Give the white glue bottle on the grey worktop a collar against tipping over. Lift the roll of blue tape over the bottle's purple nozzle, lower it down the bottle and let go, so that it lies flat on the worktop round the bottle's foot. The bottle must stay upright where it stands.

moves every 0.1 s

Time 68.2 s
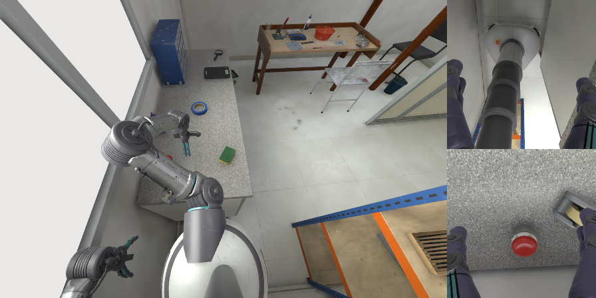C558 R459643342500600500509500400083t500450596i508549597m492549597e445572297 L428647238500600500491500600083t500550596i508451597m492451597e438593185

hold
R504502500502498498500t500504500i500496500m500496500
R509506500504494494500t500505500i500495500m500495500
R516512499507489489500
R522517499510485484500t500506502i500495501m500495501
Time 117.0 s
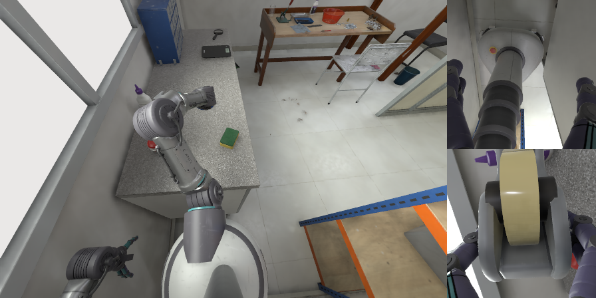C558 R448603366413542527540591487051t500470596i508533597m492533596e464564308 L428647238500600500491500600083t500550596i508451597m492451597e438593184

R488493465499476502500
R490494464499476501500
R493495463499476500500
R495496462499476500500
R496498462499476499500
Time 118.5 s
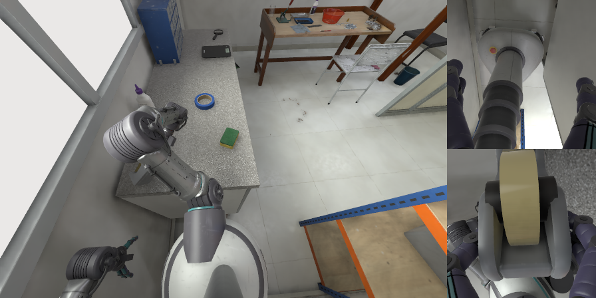C558 R441617310459558429539581543051t500470596i508533596m492533596e456562294 L428647238500600500491500600083t500550596i508451597m492451597e439593185

R496519501506483508500
R500509501509483512500
R502504499510483514500
R503502500509483515500
R503502500508483515500
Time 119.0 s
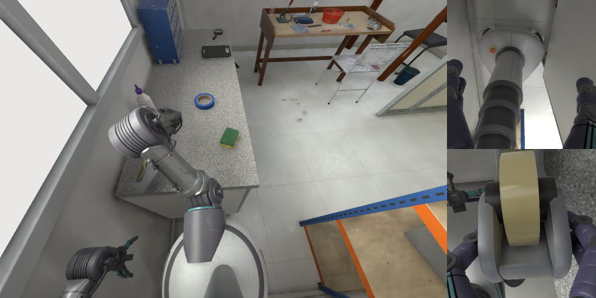C558 R441624310470562427506577563051t500470596i508533596m492533596e457563298 L428647238500600500491500600083t500550596i508451597m492451597e438593185

R503502500508484516500
R504502501508485516500
R505503502508485517500e502500504
R505504502507485517500e497503504
R505505502507485518500e501502506
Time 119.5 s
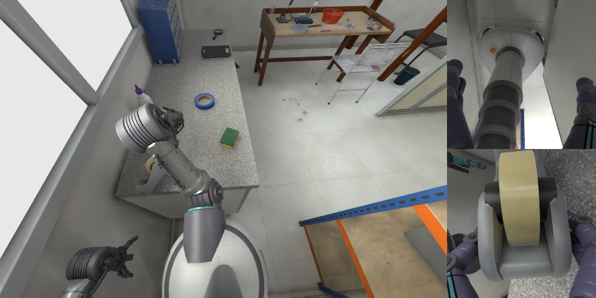C558 R443626311472563428464563569051t500470596i508533596m492533596e459562301 L428647238500600500491500600083t500550596i508451597m492451597e438593185

R505506503506486519500e502503508
R506506503506486519500e502504509
R506508504505487519500e500506510
R506508504505488520500e501507513
R505509504504489521500e501509514
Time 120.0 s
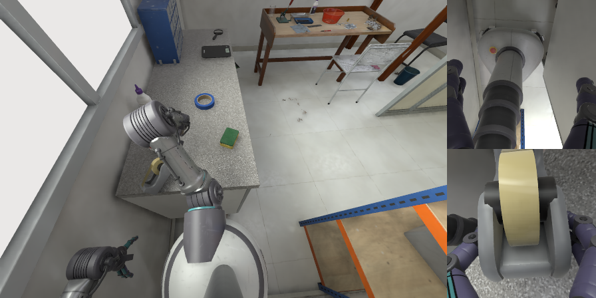C558 R446630313468560426429537560051t500470596i508533596m492533596e460565306 L428647238500600500491500600083t500550596i508451597m492451597e438593185

R505510505504489521500e503510516
R505512505503490521500e502513518
R504513505502491521500e504514521
R503514506497492519500e508519526
R501515507492493515500
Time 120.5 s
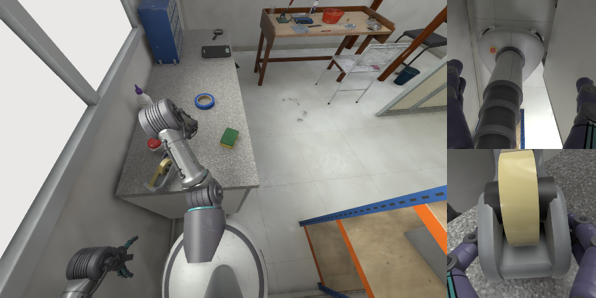C558 R448637316460547421412504547051t500470596i508533596m492533596e462572317 L428647238500600500491500600083t500550596i508451597m492451597e438593185

R500513506491496509500
R500509504492498505500
R500505502494499502500
R500502501497499501500
hold
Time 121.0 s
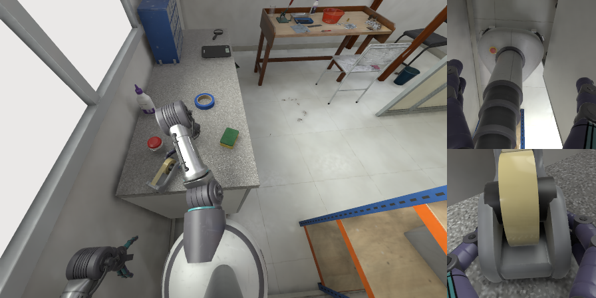C558 R447642318460533415410501543051t500470596i508533596m492533596e465581325 L428647238500600500491500600083t500550596i508451597m492451597e438593184

R501499500499500500500
hold
hold
R500500500t500535487i500470492m500469492
Rt500513499i500489500m500489500
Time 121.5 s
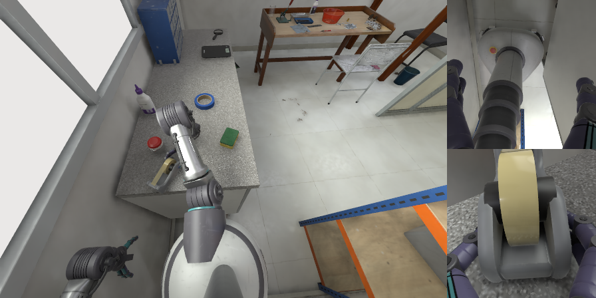C558 R447642318460532414409501542052t500470596i508533596m492533596e465581325 L428647238500600500491500600083t500550596i508451597m492451597e438593185

Rt500499500i500501500m500500501
Rm500501500
hold
Rt500501500i500501500m500501500
Rt500498500i500503500m500502500
Rt500492500i500506500m500506500
Rt500488500i500507500m500508500
Rt500492500i500504500m500505500
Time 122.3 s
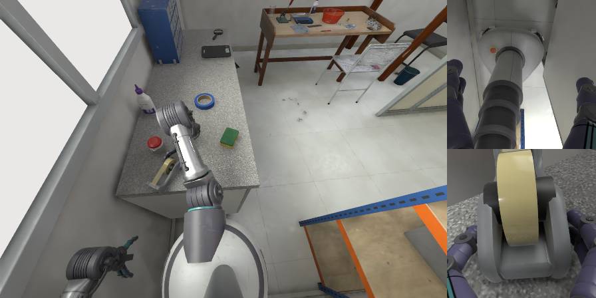C558 R447642318460532414409501542068t500460596i508540596m492540597e465581325 L428647238500600500491500600083t500550596i508451597m492451597e438593185

Rt500497500m500501500
Rt500501500
Rt500501500
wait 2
R500499499
R500494499e500495500 L500495500e500495500
R500487500e500487500 L500487500e500486500
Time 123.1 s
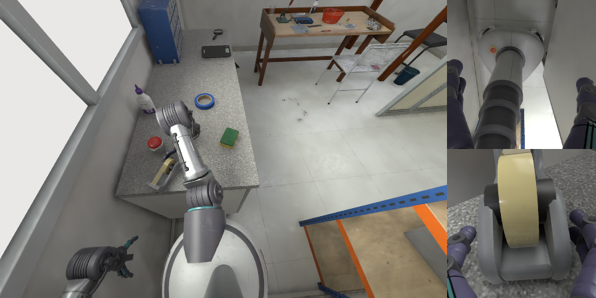C558 R447642318460532414409501542072t500458596i508541596m492541597e465581325 L428647238500600500491500600083t500550596i508451597m492451597e439593185

R500479500e500480500 L500479500e500479500
R500475500e500476498 L501474500e501476500
R501475500e500477498 L501475500e501477500
R501477500e500479499 L500478500e500480500
R500479500e500480500 L500479500e500480500
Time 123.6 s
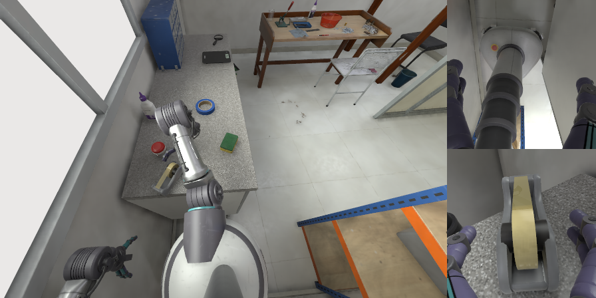C558 R448640318460532414409501542072t500458596i508541596m492541597e465580324 L428645238500600500491500600083t500550596i508451597m492451597e439592185

R500484500e500483502 L500483500e499482500
R500491500e500489503 L500491500e499488500
hold
R500500500
hold
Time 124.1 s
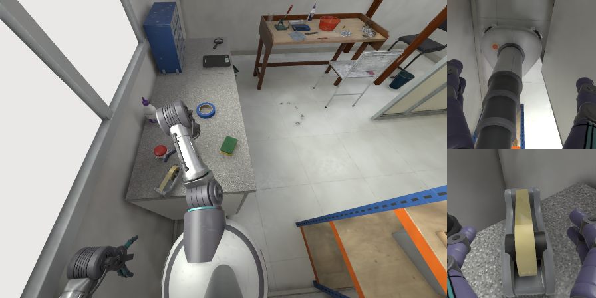C558 R447642318460532414409501542072t500458596i508541596m492541597e465581325 L428647238500600500491500600083t500550596i508451597m492451597e438593185

hold
R504497512503506498500t500501500i500498500m500499500
R508496525505513496500t500504500i500494500m500496500
R510495536505521494500t500508500i500491500m500492500
R511494543505528492500t500510500i500490500m500490500
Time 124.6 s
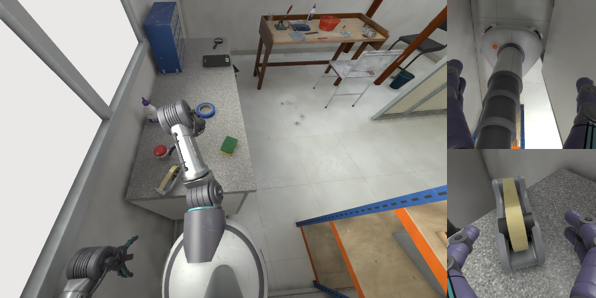C558 R449641325451538422416502554066t500460596i508538596m492539597e467580326 L428647238500600500491500600083t500550596i508451597m492451597e438593185

R511495546503531491500t500509500i500489500m500489500
R511496546501531491500t500507500i500489500m500489500
R511497546499531492500t500505500i500494500m500495500
R511498546498532492500t500505500i500496500m500495500
R511499545497532492500t500498500i500499500m500499500
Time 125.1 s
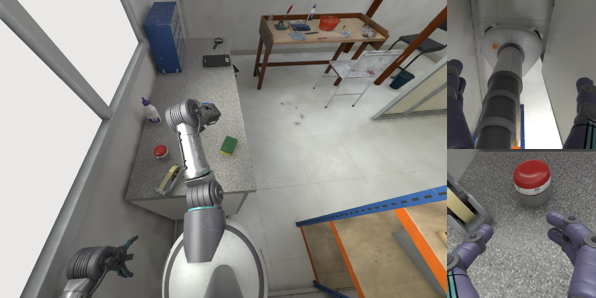C558 R455639353422551464465512593041t500473596i508524596m492525597e472582328 L428647238500600500491500600083t500550596i508451597m492451597e438593185

R510500544496531493500t500510499i500488499m500487498e499510505
R510500543496531494500t500501500i500499500m500499500e496512505
R511501542495532495500t500503500i500499500m500499500e499510504
R512502540494532496500i500504500m500503500
R511503538494532496500t500501500m500502500
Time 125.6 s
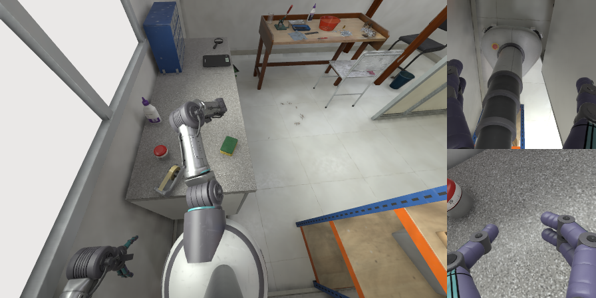C558 R460640377420559507524522595033t500476596i508520596m492521596e472587331 L428647238500600500491500600083t500550596i508451597m492451597e438593185

R511503537494532497500
R511503535493532498500
R512504532493532499500
R512504530493532500500
R512504527494532501500
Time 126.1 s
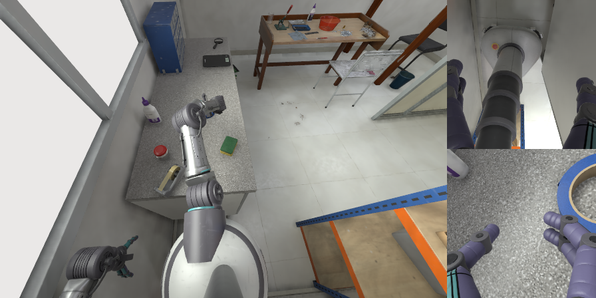C558 R466642396437565542573530562034t500477596i508522596m492522596e473590332 L428647238500600500491500600083t500550596i508451597m492451597e438593185

R513504525494532501500
R514504522494532501500
R515504519494532502500
R515504516495532503500
R516503513496532503500
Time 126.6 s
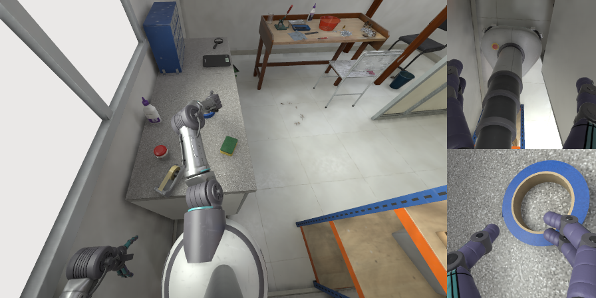C558 R474644408467570564593537507034t500477596i508522596m492522596e471592333 L428647238500600500491500600083t500550596i508451597m492451597e438593185

R516503510497530503500
R516502507497528503500
R514502504498523503500
R510501502499516502500
R506500501500509501500
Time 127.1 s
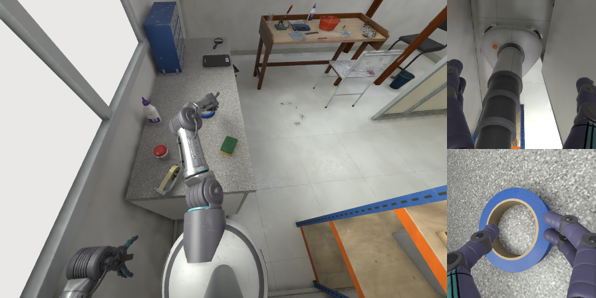C558 R482646412495572570584541464034t500477596i508522596m492522596e469595333 L428647238500600500491500600083t500550596i508451597m492451597e438593185

R502500500500503500500
hold
hold
R500509500
R500518501
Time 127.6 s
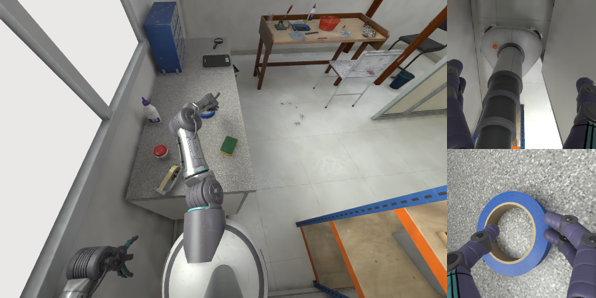C558 R483647412497572570583541462034t500477596i508522596m492522596e469596333 L428647238500600500491500600083t500550596i508451597m492451597e438593185

R500521501
R500521501
R500519500
R501517500
R501513500
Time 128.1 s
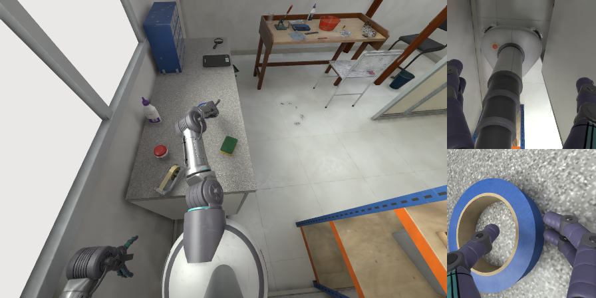C558 R483658413497572570583541462034t500477596i508522596m492522596e472601335 L428647238500600500491500600083t500550596i508451597m492451597e438593185

R500510500
R500506499
hold
L500500500
Rt500502500i500499500m500500501
Rt500505500i500496500m500497501
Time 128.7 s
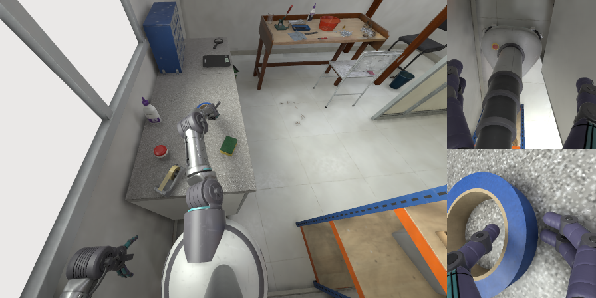C558 R483661412497572570583540462032t500477596i508522596m492519596e473602336 L428647238500600500491500600083t500550596i508451597m492451597e438593185

hold
Rt500505500i500496500m500497501
Rt500505500i500496500m500497501
Rt500505500i500496500m500496500
Rt500505500i500496500m500496500
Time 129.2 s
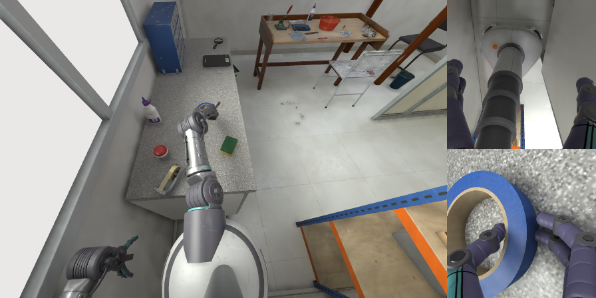C558 R483661412497572570583541462020t500484596i508516596m492514597e473602336 L428647238500600500491500600083t500550596i508451597m492451597e438593185

Rt500499500i500496500m500501500
Rt500499500i500496501
Ri500496501
Ri500495500
Ri500494499
Ri500494499
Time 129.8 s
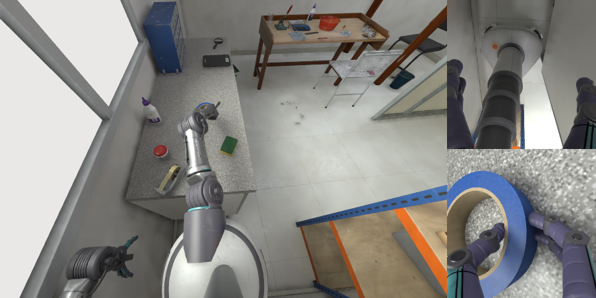C558 R483661412497572570583541462017t500483596i508510597m492514597e473602336 L428647238500600500491500600083t500550596i508451597m492451597e438593185

Rt500505499i500497499m500498500
Rt500509497i500496498m500495499
Rt500510497i500496498
Ri500494498m500495499
Rt500507498
hold
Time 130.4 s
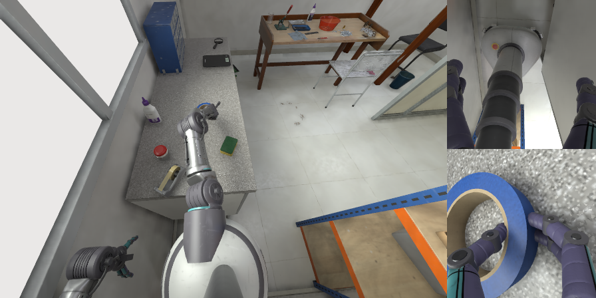C558 R483661412497572570583541462015t500485596i508509597m492513597e473602336 L428647238500600500491500600083t500550596i508451597m492451597e438593185

hold
R499486500
R497472499
R490460495
R482454491
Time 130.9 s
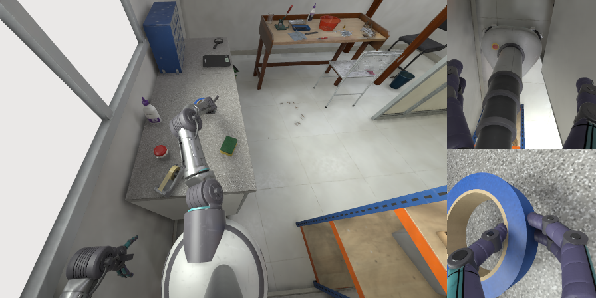C558 R480648411497572570583541462015t500485596i508509597m492513597e469597333 L428647238500600500491500600083t500550596i508451597m492451597e438593185

R477451488t500509497i500493497m500494498e472475481
R475451487t500510496i500492496m500493497
R472453486
R469456484i500492497
R465462482
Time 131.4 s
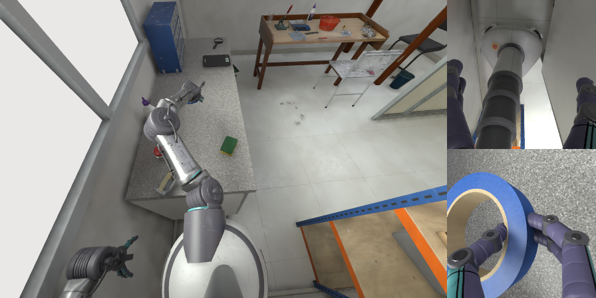C558 R467626404497572570583541462014t500486596i508509596m492513596e455585321 L428647238500600500491500600083t500550596i508451597m492451597e438593185

R461468481m500493498
R458475479
R456481478
R455487478e476508475
R455492477
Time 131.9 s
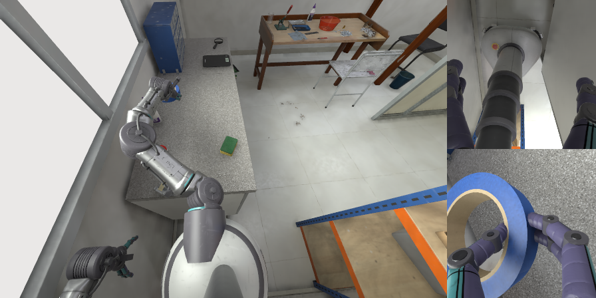C558 R442613391497572570583540462014t500486596i508509597m492513596e442584307 L428647238500600500491500600083t500550596i508451597m492451597e438593185

R454496477
R456498478
R464499482
R473499487
R485499493
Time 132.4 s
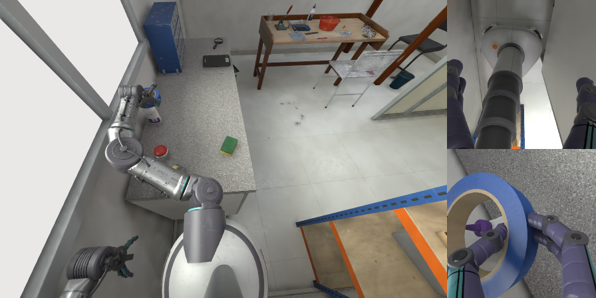C558 R423613382497572570583540462014t500486596i508509597m492513596e435589298 L428647238500600500491500600083t500550596i508451597m492451597e439593185

R496499497
hold
hold
hold
hold
hold
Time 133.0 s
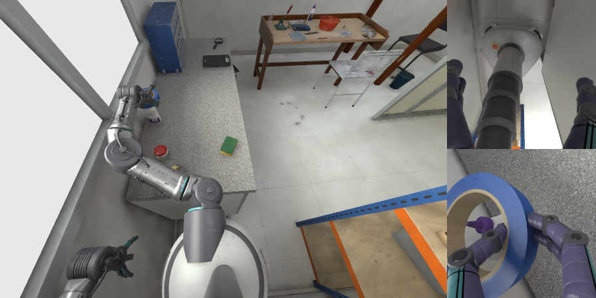C558 R422612381497572570583540462014t500486596i508509597m492513596e435589297 L428647238500600500491500600083t500550596i508451597m492451597e438593185

hold
hold
R498500511
R496501521
R494504524
R492506520
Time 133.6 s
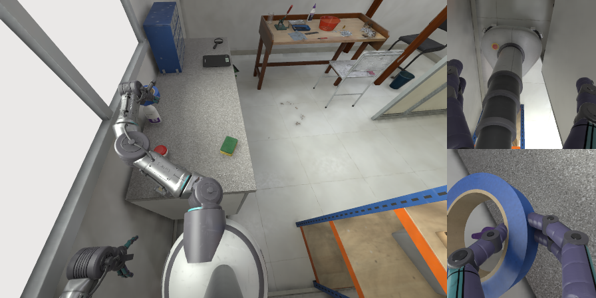C558 R420613388497572569583540462014t500486596i508509597m492513596e438592306 L428647238500600500491500600083t500550596i508451597m492451597e438593185

R491509512
R490512505500500500500
R489513501
R488513499
R489514497
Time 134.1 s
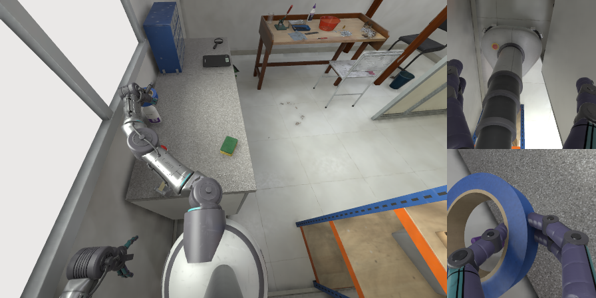C558 R415620391497572569583540462014t500486596i508509597m492513596e440597312 L428647238500600500491500600083t500550596i508451597m492451597e439593185

R490515496
R493519497
R496522499
R499524500
R500525500
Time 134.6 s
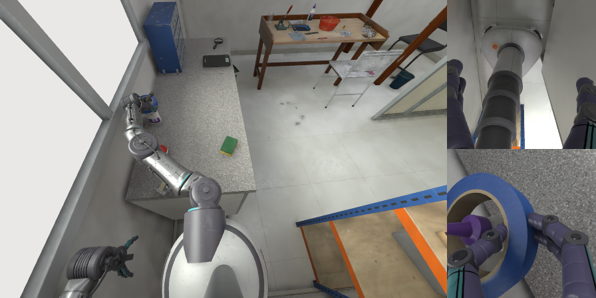C558 R411631390497572569583540462014t500486596i508509597m492513596e438603311 L428647238500600500491500600083t500550596i508451597m492451597e439593185

R500525499e496517499
R500525499
R500525500
R501525500
R501525500
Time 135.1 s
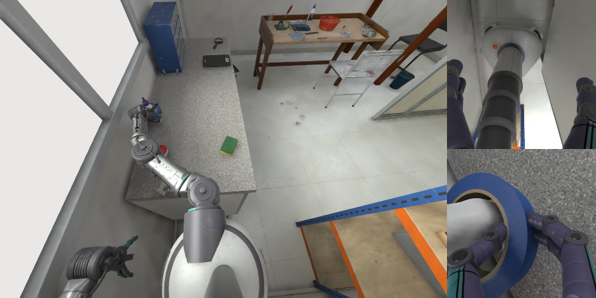C558 R411645390497572569583540462014t500486596i508509597m492513596e437612311 L428647238500600500491500600083t500550596i508451597m492451597e439593185

R500525499
R500524499
R500523500
R500518500
R500513500
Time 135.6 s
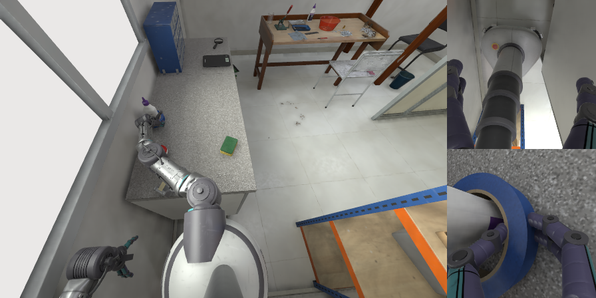C558 R411657390497572569583540462014t500486596i508509597m492513596e439619312 L428647238500600500491500600083t500550596i508451597m492451597e439593185

R500509500
R501508500
hold
R500501500
hold
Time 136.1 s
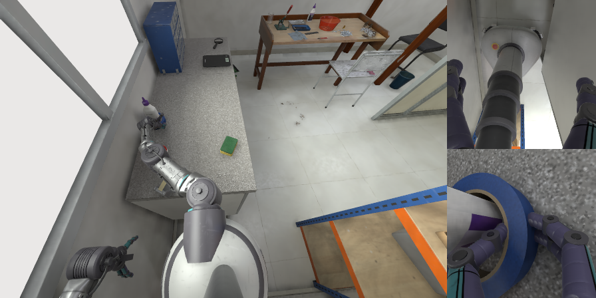C558 R411661390497572569583540462014t500486596i508509597m492513596e440621313 L428647238500600500491500600083t500550596i508451597m492451597e439593185

hold
R500500500t500507498i500494498m500494498
Rt500502499i500498499m500498499
R501500499t500499500i500501500m500501500
hold
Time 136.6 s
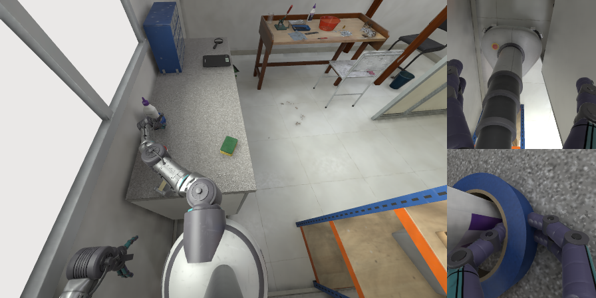C558 R411661390497572570583540462015t500485596i508509597m492513596e440621313 L428647238500600500491500600083t500550596i508451597m492451597e438593185

R501499499i500501500m500501500
R501496499t500499500i500501500m500502500
R502488499t500497500i500503500m500503500
R502478499t500496500i500504500m500504500
R506471494t500498500i500505500m500502500
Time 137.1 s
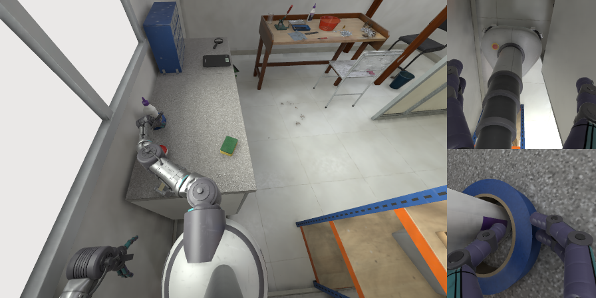C558 R412656390497572569583540462022t500481596i508513597m492517596e438617311 L428647238500600500491500600083t500550596i508451597m492451597e438593185

R511468486i500506500e483477473
R519468476i500504500e482470464
R524470470m500501501e485466462
R523477473
R518484480
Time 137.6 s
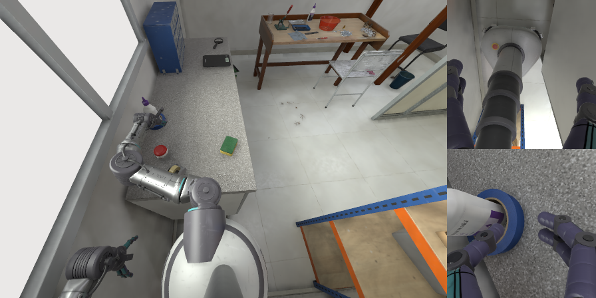C558 R421641378497572570583541462026t500480596i508518597m492518597e430602294 L428647238500600500491500600083t500550596i508451597m492451597e438593185

R510493490
R504497497
hold
R500500500
hold
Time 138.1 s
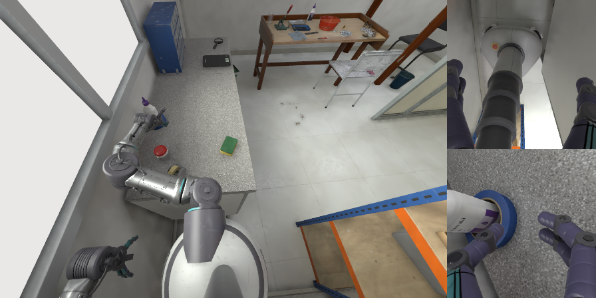C558 R424639376497572570583540462026t500480596i508518597m492519597e430599291 L428647238500600500491500600083t500550596i508451597m492451597e438593185

hold
hold
hold
hold
hold
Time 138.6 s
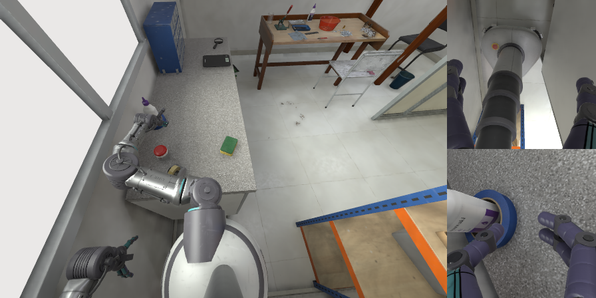C558 R424639376497572570583540462026t500480596i508518597m492519597e430599291 L428647238500600500491500600083t500550596i508451597m492451597e439593185

done
